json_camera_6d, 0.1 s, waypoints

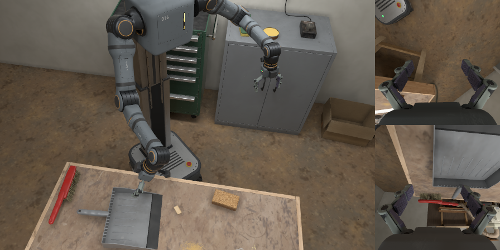R -221 245 1339, -51 57 65, 2 76 -65, 106. L 411 -184 1655, 6 73 69, 97 -20 12, 106. Camera 1299, 3 -64 -76
{"right": {"position": [-0.221, 0.245, 1.339], "rotation": [0.860, 0.319, 0.398, 0.019, 0.761, -0.649], "gripper": 0.106}, "left": {"position": [0.411, -0.184, 1.655], "rotation": [-0.221, -0.660, 0.718, 0.973, -0.196, 0.120], "gripper": 0.106}}

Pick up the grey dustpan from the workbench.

{"right": {"position": [-0.234, 0.248, 1.360], "rotation": [0.823, 0.387, 0.415, -0.034, 0.763, -0.645], "gripper": 0.106}, "left": {"position": [0.411, -0.184, 1.656], "rotation": [-0.216, -0.658, 0.721, 0.975, -0.190, 0.119], "gripper": 0.106}}
